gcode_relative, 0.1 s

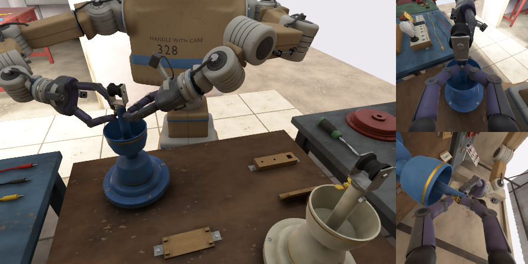R 434 -174 993, 24 96 -14, -36 22 91, 13, tips 0 -25 147, 0 5 144. L 448 -127 986, -17 -86 -49, -98 19 0, 5, tips 0 11 146, 0 -11 146. Base. Camera 889 9 1263, -79 3 -61, 4 100 1

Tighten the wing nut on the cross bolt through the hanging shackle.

T1 G91 G1 X2.1 Y-0.5 Z-0.1 A2.7 B12.2 C-1.5 S9.4
T1 M100 (thumb) 0.0 1.1 -0.6
T1 M100 (index) 0.0 0.1 1.1
T2 G91 G1 X0.0 Y0.0 Z0.0 A0.0 B0.0 C0.0 S0.0
